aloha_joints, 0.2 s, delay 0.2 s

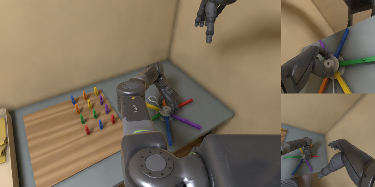R joints 126 9 -82 84 -92 98 -106, 437 44 505, -1 0 -100, 100 0 -1, 96, tips 15 -12 123, 21 106 124, 4 106 125, -13 107 122, -28 104 102. L joints 72 11 -88 36 117 -85 -109, 518 88 39, 0 0 -100, 61 79 0, 49, tips 13 -14 125, 24 -78 126, 6 -78 126, -10 -40 65, -22 -39 60. Torso joints 387. Base. Camera -97 260 741, 72 -4 -69, -2 -100 4
[1.256, 0.196, -1.535, 0.623, 2.037, -1.481, -1.896, 0.51, 0.013, -0.014, 0.125, 0.024, -0.078, 0.126, 0.006, -0.078, 0.126, -0.010, -0.040, 0.065, -0.022, -0.039, 0.060, 2.197, 0.157, -1.438, 1.460, -1.601, 1.702, -1.842, 1.00, 0.015, -0.012, 0.123, 0.021, 0.106, 0.124, 0.004, 0.106, 0.125, -0.013, 0.107, 0.122, -0.028, 0.104, 0.102, 0.387, 0.000, 0.000, 0.000]

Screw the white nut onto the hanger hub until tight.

[1.246, 0.462, -1.580, 1.091, 2.014, -1.009, -1.259, 0.38, 0.016, -0.018, 0.124, 0.024, -0.076, 0.125, 0.006, -0.075, 0.125, -0.010, -0.040, 0.067, -0.020, -0.039, 0.059, 2.199, 0.158, -1.437, 1.467, -1.600, 1.703, -1.837, 1.00, 0.015, -0.012, 0.123, 0.021, 0.106, 0.124, 0.004, 0.106, 0.125, -0.013, 0.107, 0.122, -0.028, 0.104, 0.102, 0.388, 0.000, 0.000, 0.000]
